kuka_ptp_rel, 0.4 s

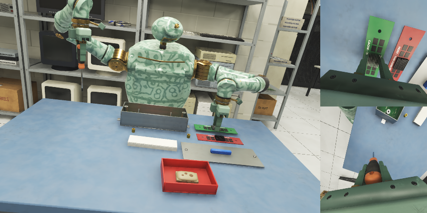R joints 162 61 -113 102 -115 144 -142, 430 -343 275, 1 0 -100, 80 60 1, 31. L joints 100 67 -82 126 129 -115 6, 434 288 23, 0 -1 -100, 100 0 0, 31. Torso joints 204. Base. Camera 1376 -26 463, -93 4 -36, 0 99 12

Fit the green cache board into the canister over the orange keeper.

R: PTP_REL {A1 -0.10, A2 -0.03, A3 -0.02, A4 -0.09, A5 0.00, A6 -0.08, A7 -0.03}
R: GRIP(0.2)
L: PTP_REL {A1 12.73, A2 -3.62, A3 -0.13, A4 -2.34, A5 16.48, A6 -9.91, A7 8.42}
L: GRIP(25.4)
